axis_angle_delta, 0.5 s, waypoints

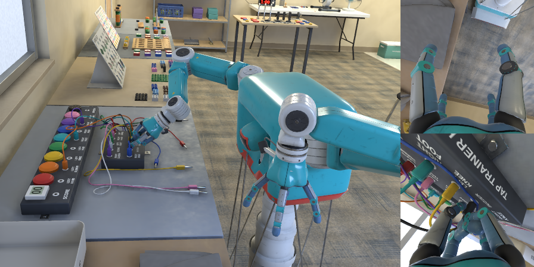R 498 -254 849, 77 -4 -63, 9 99 4, 13, tips 0 -12 127, -12 0 96, 0 15 123, 18 0 75. L 234 458 1025, 0 0 -100, -50 -87 0, 126, tips 0 73 123, 73 0 123, 0 -73 123, -73 0 123. Base. Camera 577 1105 1506, -22 -89 -41, -98 21 6

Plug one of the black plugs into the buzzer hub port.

right position: 0.0 -0.1 -0.1; rotation: -0.71 0.59 -0.38 0.2; gripper: 3.9; thumb: 0.0 -2.9 -0.1; index: -0.6 0.0 -1.2; middle: 0.0 -0.2 0.0; ring: 0.0 0.0 0.4
left position: 0.0 0.0 0.0
base: 0.0 0.0 0.0
